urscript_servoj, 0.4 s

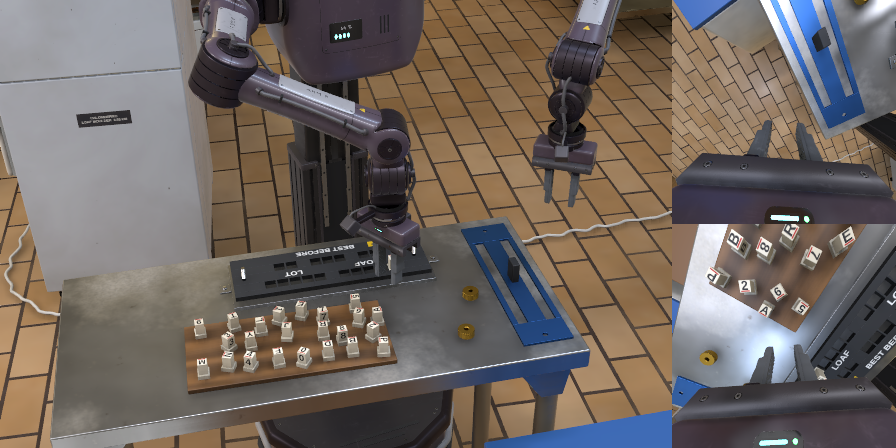R joints 90 23 -115 95 -65 -2 48, 447 -81 81, -1 0 -100, -91 -42 1, 28. L joints 101 63 -123 113 -67 -4 -85, 406 296 119, 0 0 -100, -68 -73 0, 34. Torso joints 877. Base. Camera 1735 -615 1118, -79 27 -55, 35 94 -4
servoj([1.5710, 0.3929, -2.0155, 1.6639, -1.1306, -0.0362, 0.8308]) # right
rq_move(190) # right
servoj([1.7702, 1.1048, -2.1436, 1.9784, -1.1696, -0.0706, -1.4874]) # left
rq_move(176) # left
set_torso([0.877])
set_base([0.000, 0.000, 0.0000])

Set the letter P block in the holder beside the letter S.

servoj([1.6445, 0.3150, -2.1999, 1.3075, -0.9912, 0.2152, -0.0433]) # right
servoj([1.7677, 1.1064, -2.1456, 1.9787, -1.1661, -0.0734, -1.4892]) # left
set_torso([0.878])
set_base([0.000, 0.000, -0.0002])
